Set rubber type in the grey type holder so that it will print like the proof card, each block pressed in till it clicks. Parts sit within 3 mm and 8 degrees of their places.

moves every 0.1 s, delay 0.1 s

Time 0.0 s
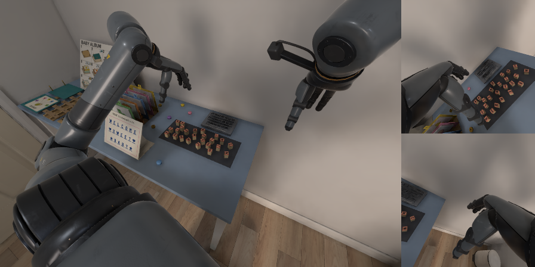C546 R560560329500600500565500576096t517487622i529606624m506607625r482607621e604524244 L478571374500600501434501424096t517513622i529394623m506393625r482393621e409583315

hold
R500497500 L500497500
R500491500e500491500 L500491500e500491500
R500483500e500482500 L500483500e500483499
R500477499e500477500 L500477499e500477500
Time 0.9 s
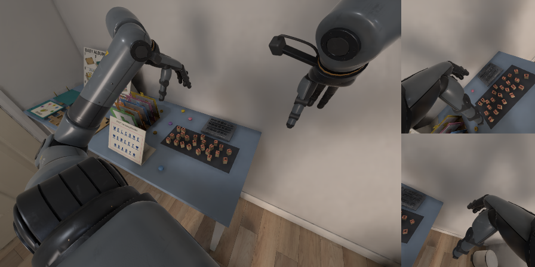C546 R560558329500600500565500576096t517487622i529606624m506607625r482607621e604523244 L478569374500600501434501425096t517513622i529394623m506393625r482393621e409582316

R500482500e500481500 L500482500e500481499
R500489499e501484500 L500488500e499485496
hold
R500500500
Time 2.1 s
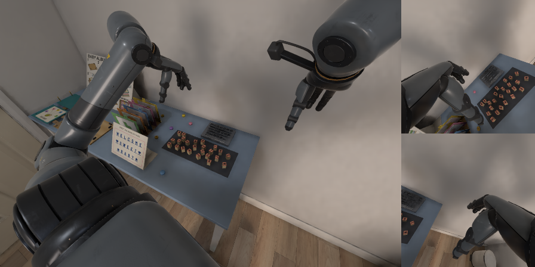C546 R560560329500600500565500576096t517487622i529606623m506607625r482607621e604524244 L478571374500600501434501425082t517513622i529394624m506433614r485426618e409583315

Lm500523462r502534450
L500500499m500506480
Lm500501493
Lr500500496
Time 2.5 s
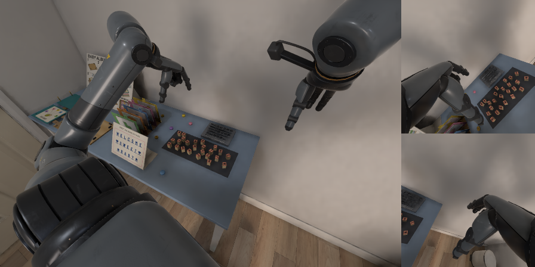C546 R560560329500600500565500576096t517487622i529606623m506607625r482607621e604524244 L478571374500600501434501425071t517513622i529395623m506456576r487460569e409583315

R500500499 L501500500t500496501i499509501
R501500497 L503500500500499500500t500490502i499515502
R503499494 L506501499500497500500t500490501i499515501
R505499490 L511504498500495500500t500488500i499513500
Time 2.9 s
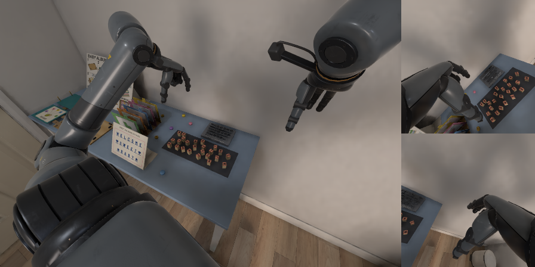C546 R561560327500600500565500576096t517487622i529606623m506607625r482607621e605524243 L479571374500600501436500423055t517504624i528409625m506456575r487460567e409583315

R506500486 L516508498500492500500t500488500i499511500
R507500482 L520513498500490500500t500487500i499512500
R508500480 L524518497500489500500t500486500i499512500
R509500479 L528524497500487500500t500488500i499512500
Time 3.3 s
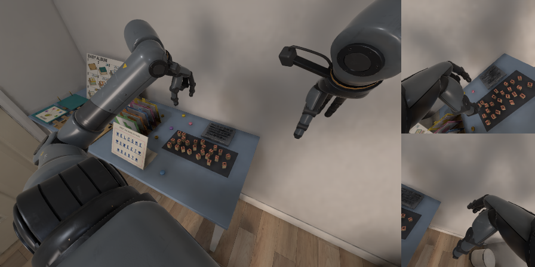C546 R563560320500600500565500576096t517487622i529606623m506607625r482607621e608524236 L488577373500600500447500415033t517489624i526424625m506456575r487460567e410581317

R510500477 L530531497500485500500t500490500
R510500476 L533537496500484500500t500493500i500506500
R510500476 L534543496500484500500t500492500i500504500
R510500477 L535547497501483500500t500497499i499508498
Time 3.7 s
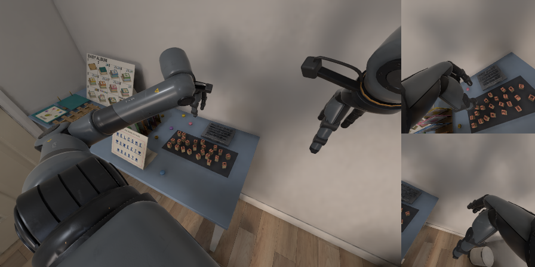C546 R568560310500600500565500576096t517487622i529606623m506607625r482607621e613525226 L502593372499600500469500405017t517478624i525433625m506456575r487460567e413576322

R510500478 L535552497501483500500t500501500i500501500
R509499480 L534554496500484499500t500497500
R508500483 L533554496500485499500t500490499i499507498m500500499r500500499
R506500485 L530551496500486500500t500499500i500499500m500501500r500500501
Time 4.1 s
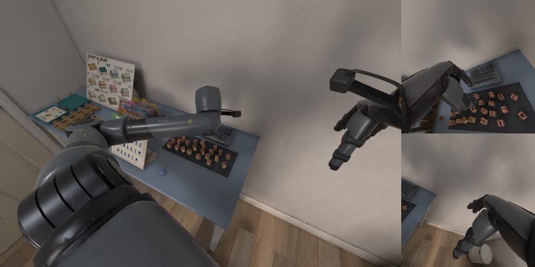C546 R571560301500600500565500576096t517487622i529606623m506607625r482607621e615525217 L517615371500600500493500400011t517474623i525437624m506456575r487460566e426584330

R504500489 L524548497500487500500t500499500m500500501r500500501
R502499493 L514543498501489500500t500502501m500500501
R501499496 L506535498501492500500
L501523499500496499500r500500499
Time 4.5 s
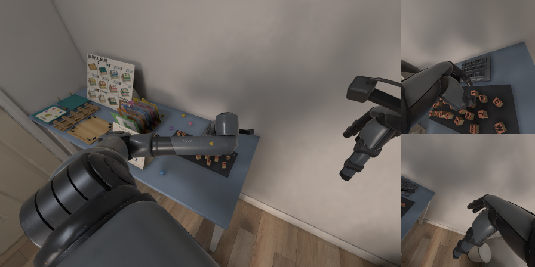C546 R573560298500600500565500576096t517487622i529606623m506607625r482607621e616525213 L524634370499600500510500401011t517473624i525434625m506456575r487460567e437594329

L499513500
L499507500
hold
hold
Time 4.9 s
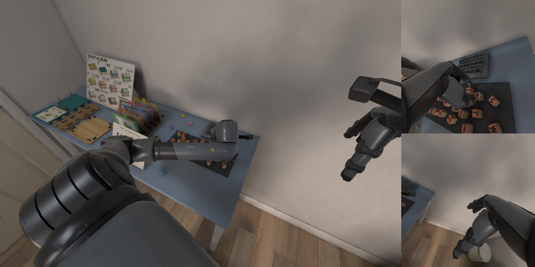C546 R573560298500600500565500576096t517487622i529606623m506607625r482607621e616525213 L524638370500600500511500401012t517473624i525434625m506456575r487460566e437595328

hold
L500505498
L500510496
L500511497
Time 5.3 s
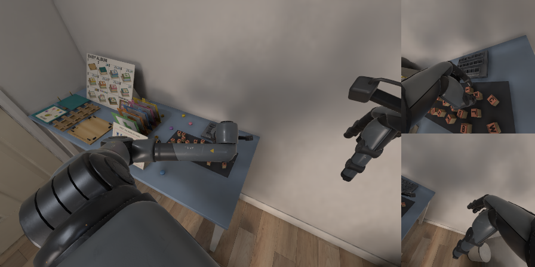C546 R573560298500600500565500576096t517487622i529606623m506607625r482607621e616525213 L524640369500600500511500401012t517473624i525434625m506456575r487460566e437596327

L500511499e500500500
L500512499
L500511500t500496500i500502500
L500508500t500494500i500504500
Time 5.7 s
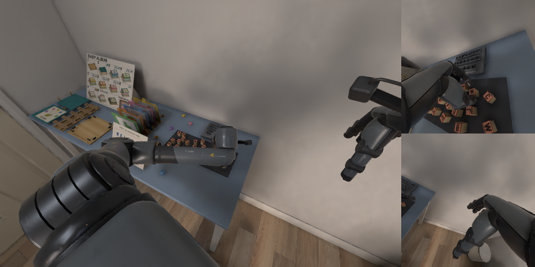C546 R573560298500600500565500576096t517487622i529606623m506607625r482607621e616525213 L524645369500600500511500401011t517473624i525435625m506456575r487460566e437597326

L500504500t500494500i500505500
Li500505500
Lt500493498i499506498m500500499
Lt501487496i499511496m500500497r500500497
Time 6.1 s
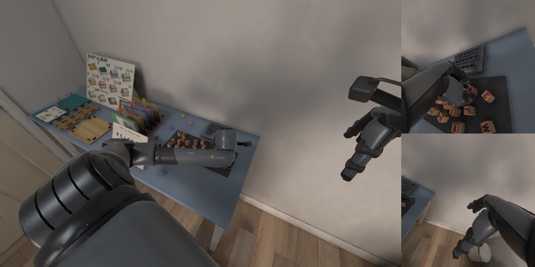C546 R573560298500600500565500576096t517487622i529606623m506607625r482607621e616525213 L524646369500600500511500401003t517468624i525439625m506456575r487460566e437597326

L500498500t502485495i499513495
L500491500t502488496i499512496m500500497r500500497
L500483500t503488496m500500497r500500497
L500477499m500500497r500500497
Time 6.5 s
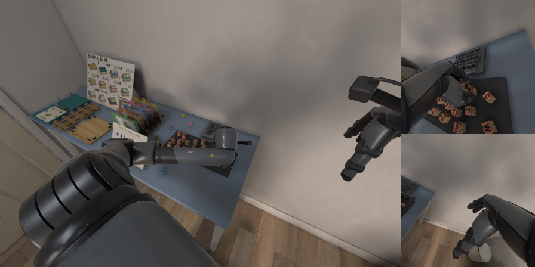C546 R573560298500600500565500576096t517487622i529606623m506607625r482607621e616525213 L524642369500600500511500401001t516465623i525439625m506456571r487460563e437596327

L501475502500501500500t503489497m500500497r500500497
L506479513500503500500
L512486526500505500500t503490497m500500497r500499497
L519493537500508500500i499511496m500500497e516489515
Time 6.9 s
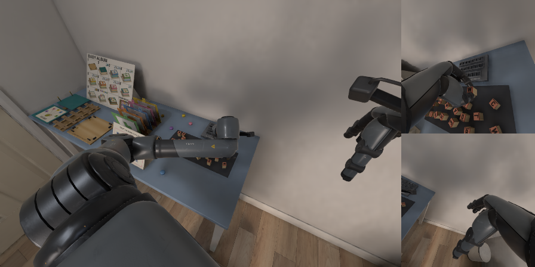C546 R573560298500600500565500576096t517487622i529606623m506607625r482607621e616525213 L527634374500600500507500400001t516466623i525440625m506456568r487459559e439594330

L523498546500510500500t503490497i499510496m500500497r500499498e520488516
L523500549500511500500i499510497m500500497r500499499
L523500548501511500500t503491498m500499498r500499499
L520501541501509499500t503490497i499511496m500499498r500499499
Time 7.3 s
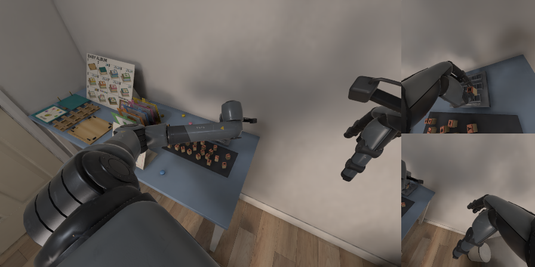C546 R573560298500600500565500576096t517487622i529606623m506607625r482607621e616525213 L537633394499600499491499400002t516466623i525440625m506456564r487458557e449589336

L516503531501507499500t503491497i499510496
L509505520501504499500t503492498i499509497
L505506510i499508497
L502505504t503489497i499510496
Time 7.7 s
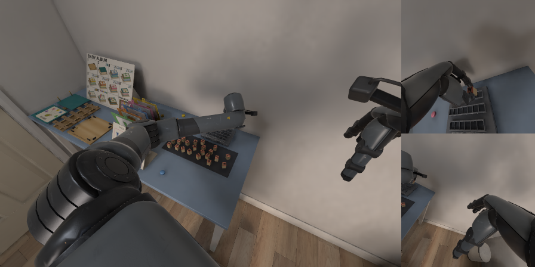C546 R573560298500600500565500576096t517487622i529606623m506607625r482607621e616525213 L541635404500600500484500401002t517466623i525440625m506455563r486457557e456588338

L501503501
hold
Lt503488496i499511496
Lt503487496i499512496
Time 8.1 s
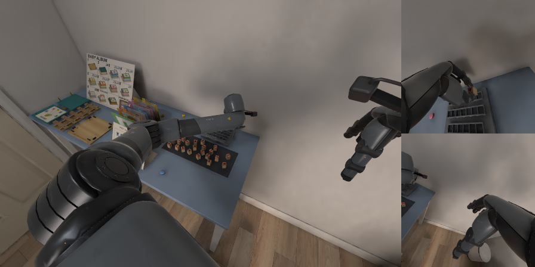C546 R573560298500600500565500576096t517487622i529606623m506607625r482607621e616525213 L542636404500600500484500401002t517466623i525440624m506455563r486457557e456589338

hold
Li499513495
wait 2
L499503499500499500500i499512496
L499506498
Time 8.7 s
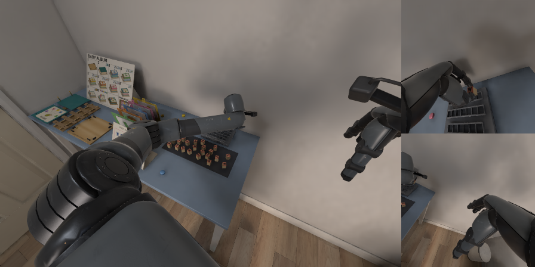C546 R573560298500600500565500576096t517487622i529606623m506607625r482607621e616525213 L542636404500600500485500401002t517466623i525440624m506455563r486457557e456589338

L499509498501499500500
L500511499
L500511500t503489497i499511496
L500510500
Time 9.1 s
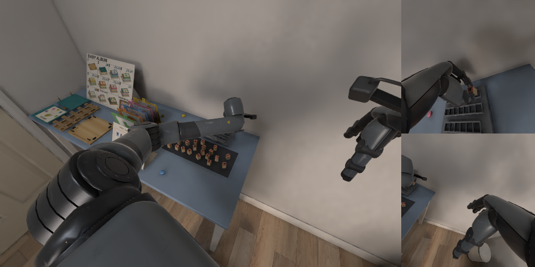C546 R573560298500600500565500576096t517487622i529606623m506607625r482607621e616525213 L541640404500600501486501401002t517466623i525440625m506455563r486457557e457591337

L500508500
L500507500t502490497
Li499510496
hold
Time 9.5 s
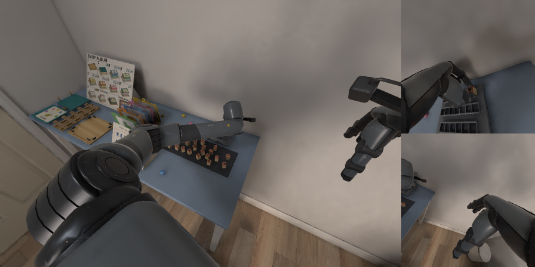C546 R573560298500600500565500576096t517487622i529606623m506607625r482607621e616525213 L542643404500600501486501401002t517466623i525440624m506455563r486457557e457592336

Lt503489497
Lt503488496i499512496
Lt502490497i499509497
Lt501497499i500503499
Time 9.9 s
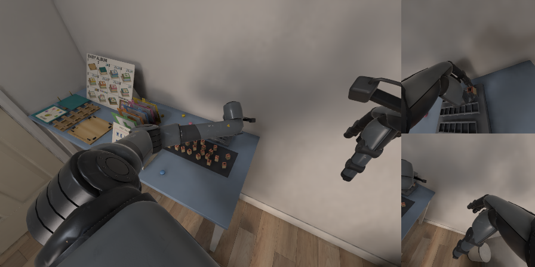C546 R573560298500600500565500576096t517487622i529606623m506607625r482607621e616525213 L542643404500600501486501401002t517466623i525440624m506455563r486457557e457592336

Lt500501500i500499500
Lt500502500i500499500
Lt500502500i500498500
Lt500502500i500498500
Lt500503500i500497500
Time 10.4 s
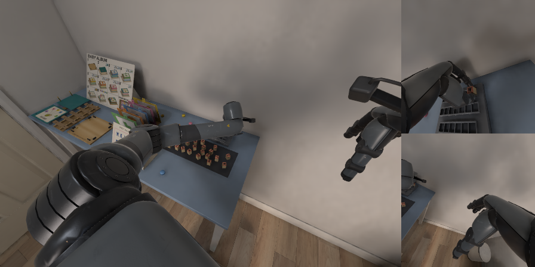C546 R573560298500600500565500576096t517487622i529606623m506607625r482607621e616525213 L541644404500600501486501401006t516469623i525437624m506455563r486457557e457592336

Lt500504500m500501503r500501502
Lm500501507r500501505
Lm500502507r500501505
Lm500500507r500501506
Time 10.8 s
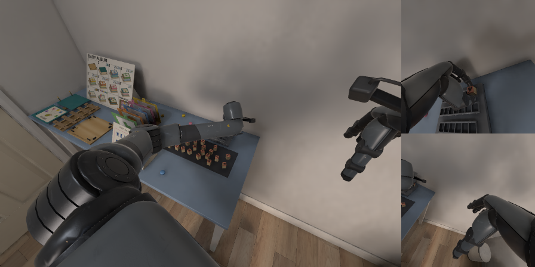C546 R573560298500600500565500576096t517487622i529606623m506607625r482607621e616525213 L541644404500600501486501401010t516473623i525435624m506457569r487459561e457592336

Li500499500m500500505r500501505
Lr500501504
L500499499
L500498499m500499501r500500501
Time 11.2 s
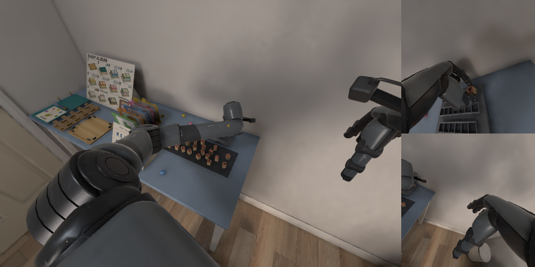C546 R573560298500600500565500576096t517487622i529606623m506607625r482607621e616525213 L542643404500600501486501401011t516473623i525434624m506457574r487460566e457592336

L500495500e498495503
L500491500m500500501
L500484500
L498481499500502500500
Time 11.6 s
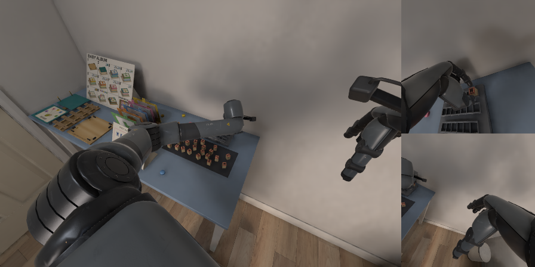C546 R573560298500600500565500576096t517487622i529606623m506607625r482607621e616525213 L541639404500600501486501401011t516473623i525434624m506456575r487460566e456590337

L493486495500509500500
L487496490499518500500
L480500486499528500500
L475500483499535500500
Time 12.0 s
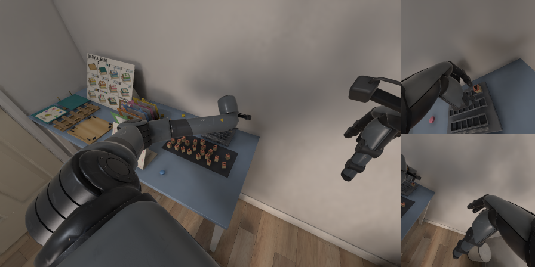C546 R573560298500600500565500576096t517487622i529606623m506607625r482607621e616525213 L536636400500600501461501408011t516473623i525434625m506456575r487460566e444586337

L473499481499537499500
L474499481499537499500e460466496
L474500481500538500500
L473499481499538500500
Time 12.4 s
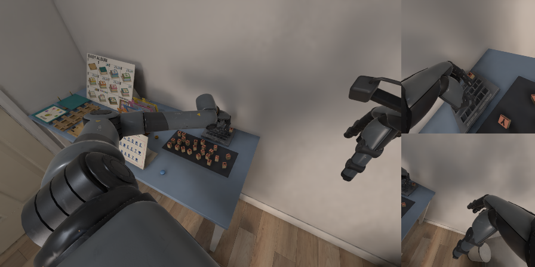C546 R573560298500600500565500576096t517487622i529606623m506607625r482607621e616525213 L525636392500600501418500443011t516473623i525434625m506456575r487460566e427573335

L473499481499538500500
L474500482499537500500
L474500481499537499500
L476500481499537499500
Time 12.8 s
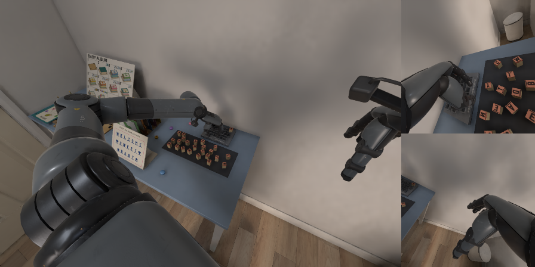C546 R573560298500600500565500576096t517487622i529606623m506607625r482607621e616525213 L514636383500600501400500496011t516473623i525434625m506456575r487460566e421563334

L479502484499532500500
L483505487498525500500
L488506491498514500500
L492507494
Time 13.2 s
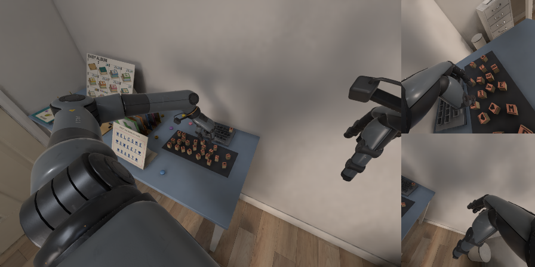C546 R573560298500600500565500576096t517487622i529606623m506607625r482607621e616525212 L506638378501600500405501532011t516473623i525434625m506456575r487460566e420564333

L496505497
L499502499
L500501500
hold
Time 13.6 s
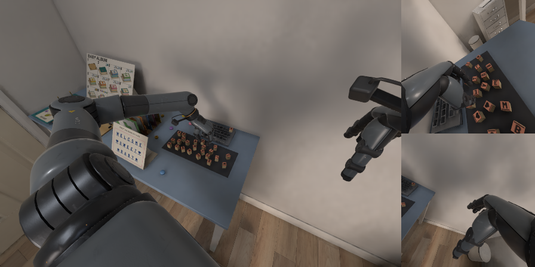C546 R573560298500600500565500576096t517487622i529606623m506607625r482607621e616525213 L505639377501600500405501532011t516473623i525434625m506456575r487460566e420564332

hold
hold
L501506499
L503513498500501500500
L502515499
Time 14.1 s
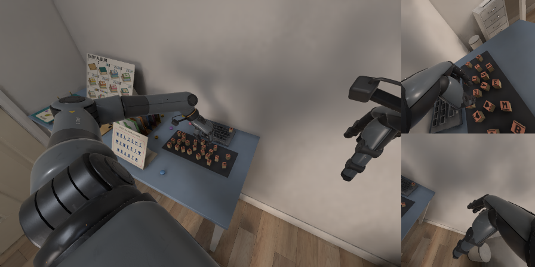C546 R573560298500600500565500576096t517487622i529606623m506607625r482607621e616525213 L505641377500600500405501533011t516473623i525434625m506456575r487460566e421566333

L501512500t501498500i500501500
L500508500t501496500i500503500
L500504500t500496500
L500501499t500497500i500504500
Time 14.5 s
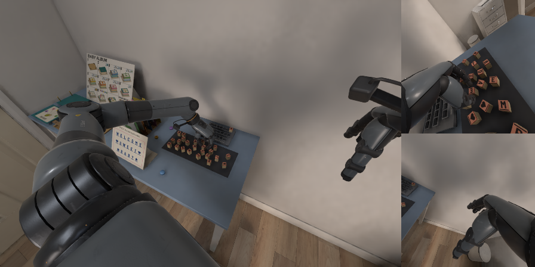C546 R573560298500600500565500576096t517487622i529606623m506607625r482607621e616525213 L506646377500600500406501533008t517470623i525436625m506456575r487460566e422569333

Lt500497500i500504500
hold
L500498500t501490497i499510497m500500498r500500499
L500491500t502479492i498520491m500500497r500500497
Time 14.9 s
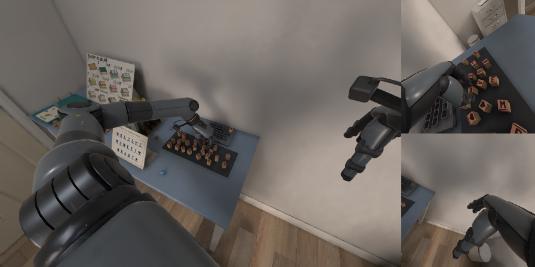C546 R573560298500600500565500576096t517487622i529606623m506607625r482607621e616525213 L506646376500600500406501533004t517468623i525439625m506456575r487460566e421568333

L500483500t503475490i498523489m500500497
L500477500t503479492i498520491m500500497r500500497
L501475501500499500500t505480493m500500497r500500497
L505479506500491500500t506481494i498519492m500500497
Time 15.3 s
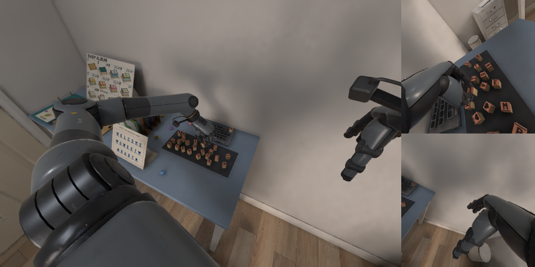C546 R573560298500600500565500576096t517487622i529606623m506607625r482607621e616525213 L506638376500600500406500533000t513465622i525441624m506456571r487460563e420564332

L511486511500481500500t507483494i499517493m500500497r500500497
L517494516500472501500t507484495i499516494m500500497
L521498520500466501500t506486495i499514494m500500497r500499497
L522500521501463500500t505487496i499514495m500500497
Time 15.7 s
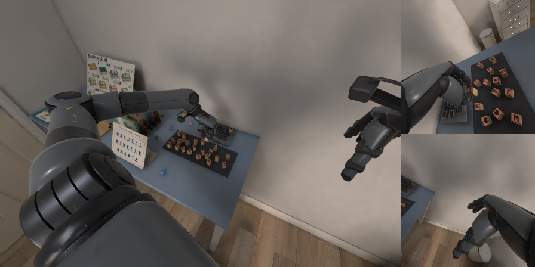C546 R573560298500600500565500576096t517487622i529606623m506607625r482607621e616525213 L511633382499600500400499501000t515465623i525440624m506456567r487460559e420561333

L523500521501463499500t505489496i499513495m500500497r500499498
L523500520501463499500m500499498r500499499
L523500520501463500500t504489497i499512496r500499499
L523501521501463500500t503487496i499513495m500499499r500499499
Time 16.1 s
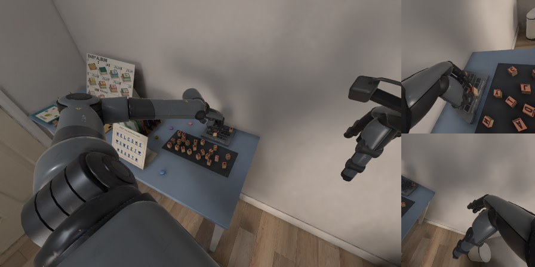C546 R573560298500600500565500576096t517487622i529606623m506607625r482607621e616525213 L521633391500600499415499448002t517466623i525440624m506456564r487458557e425568335

L523501522501462500500t503485495i499515494
L523501522501462500500
L523501520502463501500t504486496
L520502517502469501500
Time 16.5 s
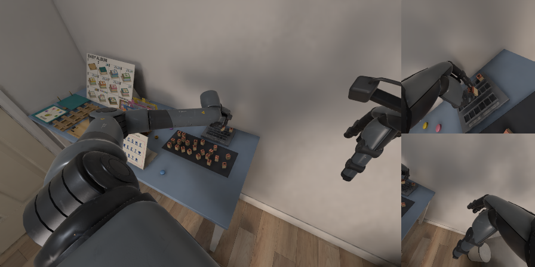C546 R573560298500600500565500576096t517487622i529606623m506607625r482607621e616525213 L531633401501600499456499410002t516466623i525440624m506455563r486457556e441581338

L516503513501476501500
L510505509501486501500
L506506506i499513495
L503505503
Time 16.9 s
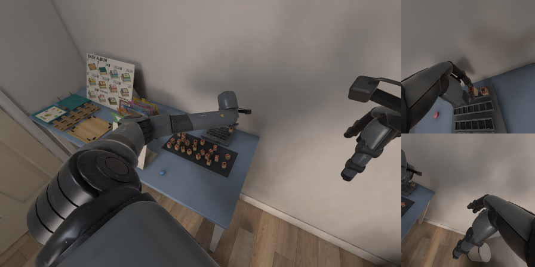C546 R573560298500600500565500576096t517487622i529606623m506607625r482607621e616525213 L537635406500600500484500401002t517466623i525440624m506455563r486457556e452585339

L500503501500500500500
Lt503487496
hold
hold
